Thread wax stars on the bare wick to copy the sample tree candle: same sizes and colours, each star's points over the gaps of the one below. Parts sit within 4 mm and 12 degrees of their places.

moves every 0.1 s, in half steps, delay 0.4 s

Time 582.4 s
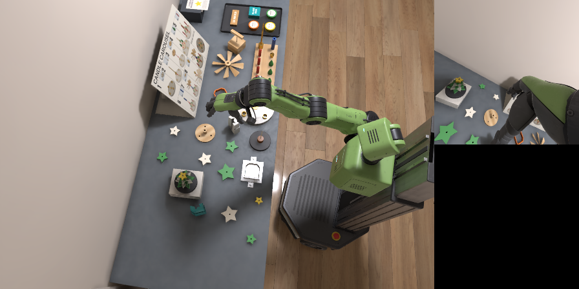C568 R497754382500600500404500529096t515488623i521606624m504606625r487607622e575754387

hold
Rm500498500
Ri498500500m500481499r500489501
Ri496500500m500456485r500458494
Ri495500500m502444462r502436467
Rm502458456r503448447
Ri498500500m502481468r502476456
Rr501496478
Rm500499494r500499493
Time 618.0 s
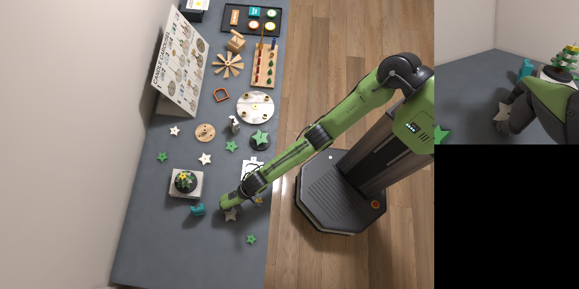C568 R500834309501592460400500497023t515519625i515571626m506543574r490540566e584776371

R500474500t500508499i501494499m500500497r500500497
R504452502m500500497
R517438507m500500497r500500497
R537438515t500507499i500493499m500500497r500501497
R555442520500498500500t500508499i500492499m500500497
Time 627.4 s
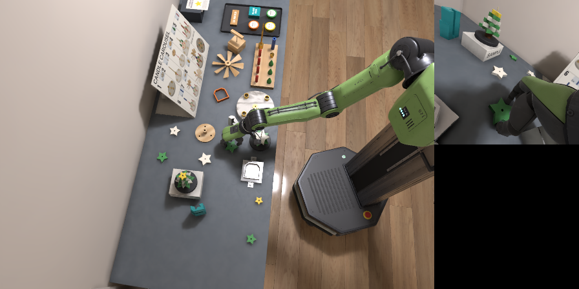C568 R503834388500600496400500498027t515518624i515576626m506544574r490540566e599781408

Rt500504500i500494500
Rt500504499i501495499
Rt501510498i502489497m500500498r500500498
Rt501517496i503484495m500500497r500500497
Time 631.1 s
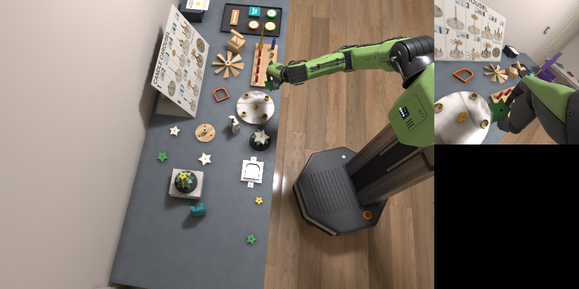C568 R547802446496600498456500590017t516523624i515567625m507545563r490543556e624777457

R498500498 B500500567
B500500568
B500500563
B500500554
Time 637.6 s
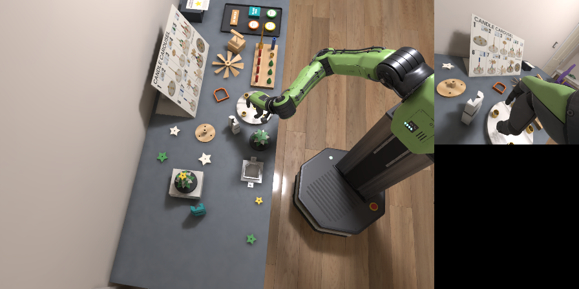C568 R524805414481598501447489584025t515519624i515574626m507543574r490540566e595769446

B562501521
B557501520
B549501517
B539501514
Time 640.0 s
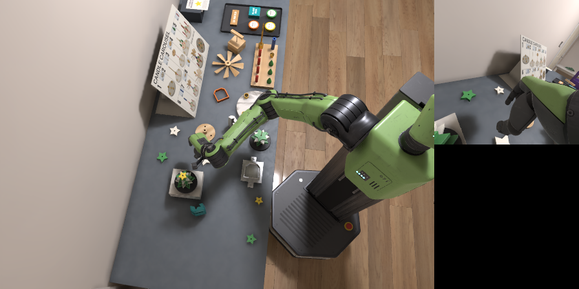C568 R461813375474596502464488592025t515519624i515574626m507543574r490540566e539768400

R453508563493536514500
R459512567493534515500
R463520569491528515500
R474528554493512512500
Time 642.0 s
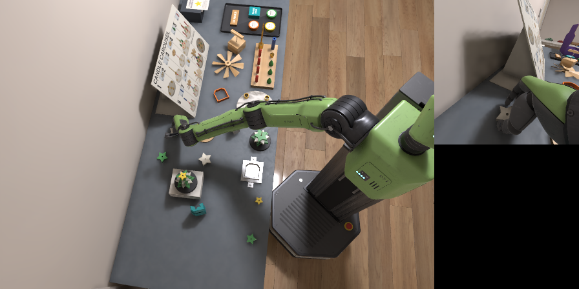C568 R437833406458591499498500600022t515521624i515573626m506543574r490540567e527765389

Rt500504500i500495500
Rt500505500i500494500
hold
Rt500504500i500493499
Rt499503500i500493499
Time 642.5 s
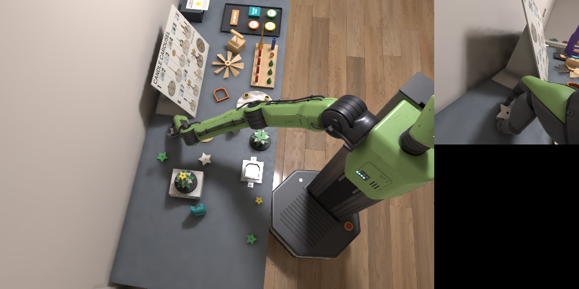C568 R437834406458591498494500600022t515521624i515573626m506543574r490540567e528765389

Rt499500500i500497499
Rt500507498i501493498m500500499r500500498
Rt501513496i502487496m501500497r500500497
R500498500500502500500t501517495i502483495
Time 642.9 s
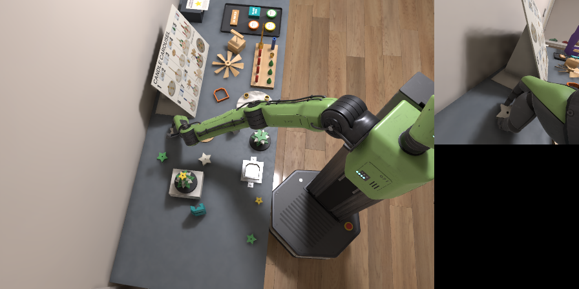C568 R437834406458591498494500600015t516525624i515568626m506543574r490540567e528765389

R500486500500510500500t500514496i501486496m500500497r500500497
R500472496500518500500t500508498i501491498m500500497r500500497
R505454486502524500500t500506499i501493499m500500497
R510444473502524498500m500500497r500500497
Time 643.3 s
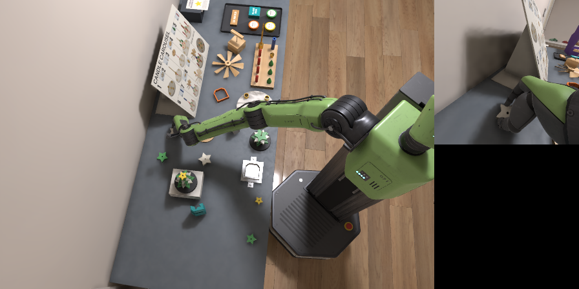C568 R437834406458591498494500600013t516526624i516566625m506543573r490541565e528765389

R516456451502506496500t500507499i501492498m500500497
R523478436502484496500t501510498i502490497m500500497r500501497
R529498434502470496500t501512497i502489496m500500497r500501497
R531504440502464498500t501514496i502488496
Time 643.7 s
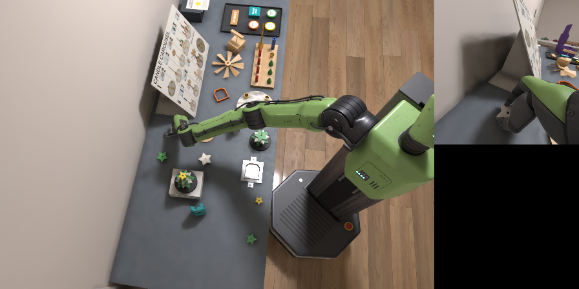C568 R437829405458591503506500600013t515526624i515566625m507544569r490541561e526764389

R532502444502464500500t501516496i501486496m500501498r500501498
R536496445500466502500t502517496i502485496
R541484441500466504500r500501499
R542476443500468504500i503484495m500501499
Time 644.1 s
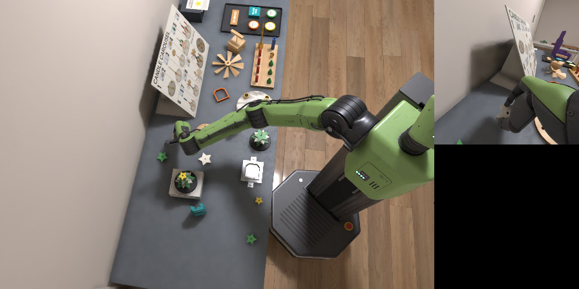C568 R442823393460591502499498600013t515526624i516565625m507544565r490541558e530766391

R536478451500474502500t501515496i502483495
R525484462500482500500
R512492477498490500500t501513496i502486496
Rt500507498i501491498
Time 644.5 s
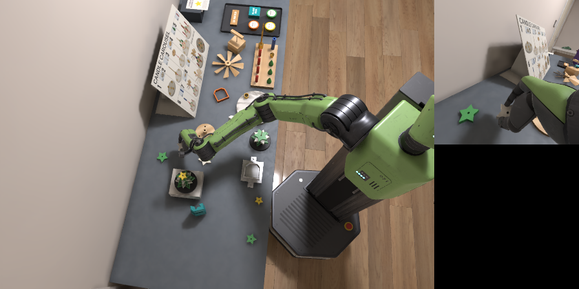C568 R450822381459591492474496596013t516527624i515566625m507545563r490542556e538768399

Rt500506498i501493498
Rm500500501
R500498498
R500488498500500500500r500500501e500490500
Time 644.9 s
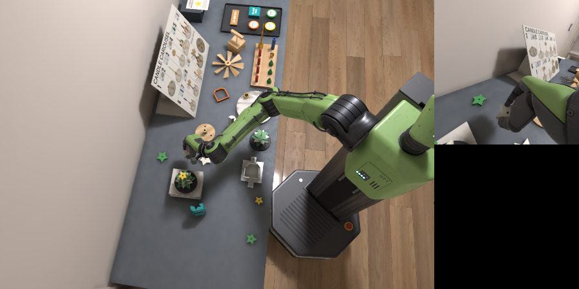C568 R455818373459590486460496592013t516527624i515566625m507545562r490543556e542767404

R500474500e500474500
R502458502e500460502
R502452500e500454502
R500454500e500454500
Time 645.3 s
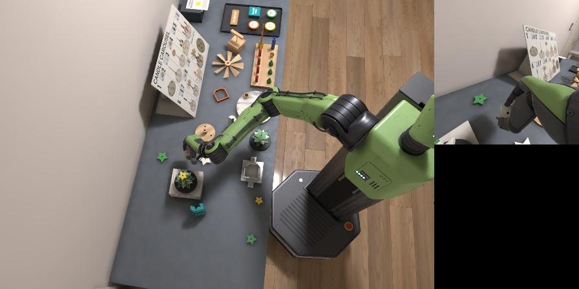C568 R455817372459590486460496592014t515526624i515566625m507545563r490543556e542767403

R500464500e500462498
R500482500
hold
hold
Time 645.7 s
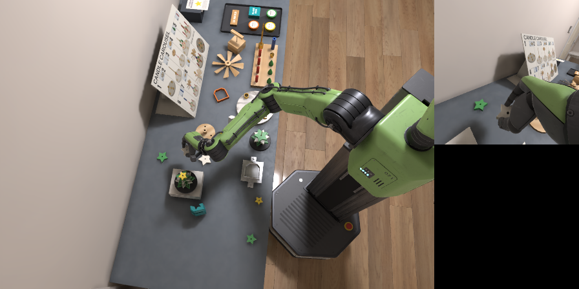C568 R455809372459590486460496592014t515526624i515566625m507545563r490543557e542759404

hold
hold
B498500499
B490500497
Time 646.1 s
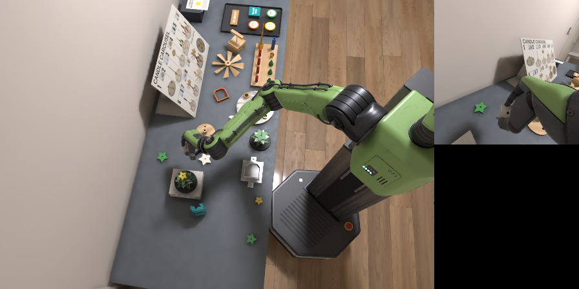C568 R455805373459590486460496592014t515526624i515566625m507545563r490543557e542755403

B477500493
B463500488
B452501483
B443501480
B438501480
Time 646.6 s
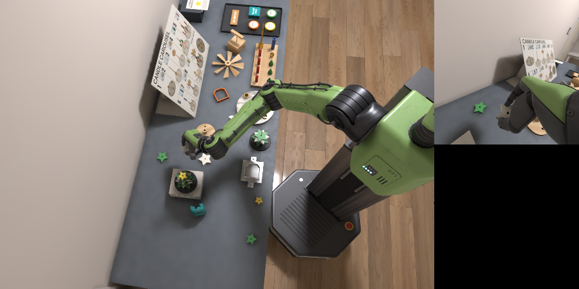C568 R456806373459590486460496592014t515526624i515566625m507545563r490543557e543755405

R502498500 B437501480
B440501480
B444501481
B453501484
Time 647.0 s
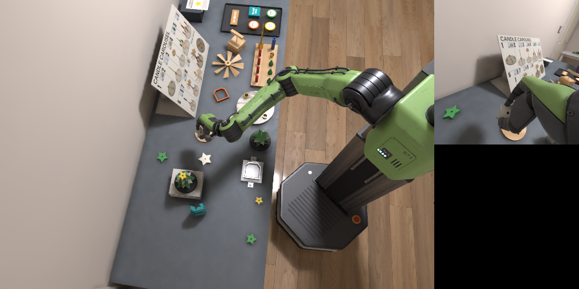C568 R473805394459590488464496593014t515526624i515566625m507545563r490543557e561755421

B463501488
B476500494
B490500499
hold
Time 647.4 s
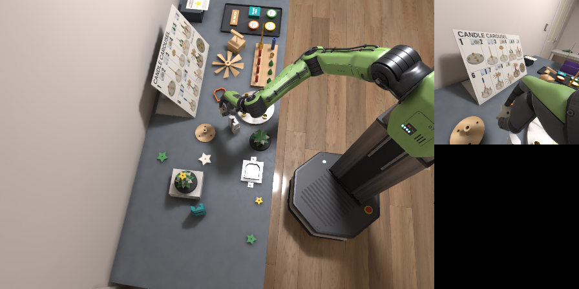C568 R496805419458590490470496595014t515526624i515566625m507545563r490543557e585755441

R494502496
hold
hold
hold
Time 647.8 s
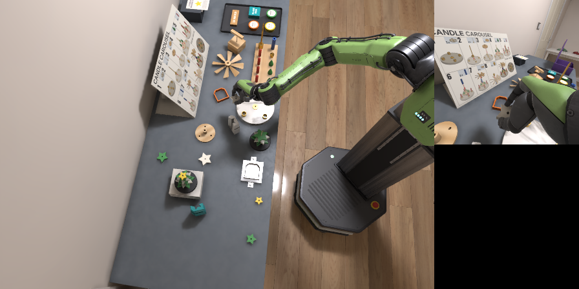C568 R507805430457590491472496596014t515526624i515566625m507545563r490543557e596755449

hold
hold
R503498484500494500500
R511492467500486498500
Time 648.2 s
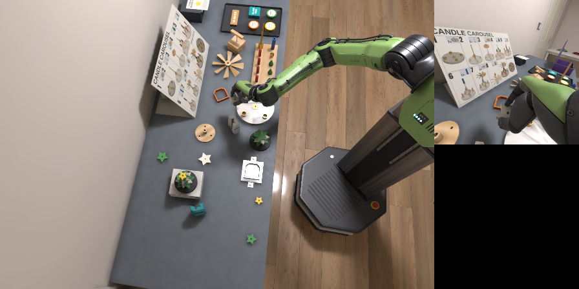C568 R506805429458590492472496596014t515526624i515566625m507545563r490543557e596755449

R518490449498478498500
R521488437498472496500
R523490430498468496500
R526494428498466496500
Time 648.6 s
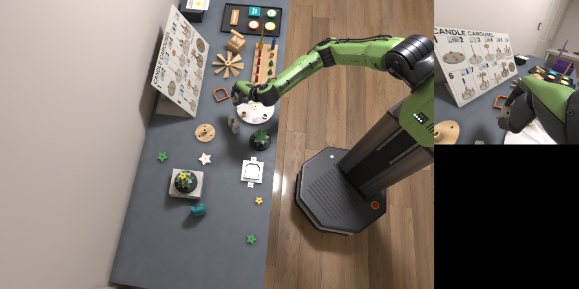C568 R506805428458590491471496595014t515526624i515566625m507545563r490543557e596755449

R531494430498466498500
R535494434498466500500
R539496439496468500500
R538498445496470500500
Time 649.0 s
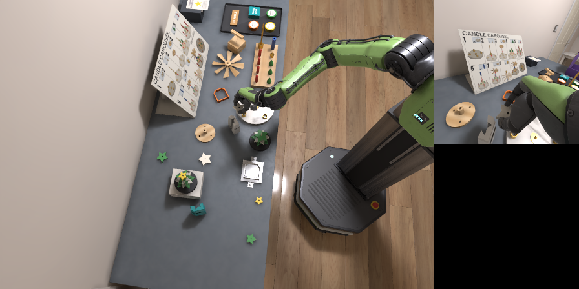C568 R511803416463591482453498588014t515526624i515566625m507545563r490543557e599757449

R529502458498474500500
R520508473498482500500
R511508487498490500500
R504504494
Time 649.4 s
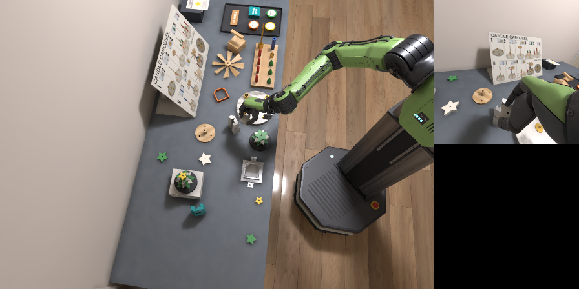C568 R518801402469591473432499574014t515526624i515566625m507545563r490543557e604759448

hold
hold
R517500493500494500500
R533500488500486500500
